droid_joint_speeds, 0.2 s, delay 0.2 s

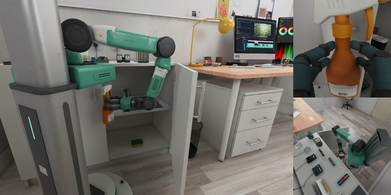R joints 41 89 112 -144 -70 78, 233 32 582, -28 96 -6, 96 28 0, 22, tips 19 -18 146, 18 20 146, -18 36 146, -18 -32 146. Torso joints 631. Camera -349 -516 852, 86 43 -30, 45 -89 1

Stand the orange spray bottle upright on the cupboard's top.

[0.00, 0.02, -0.02, 0.00, 0.00, 0.00, 0.94, 0.000, 0.000, 0.000, 0.000, 0.000, 0.000, 0.000, 0.000, 0.000, 0.000, 0.000, 0.000, 0.101]
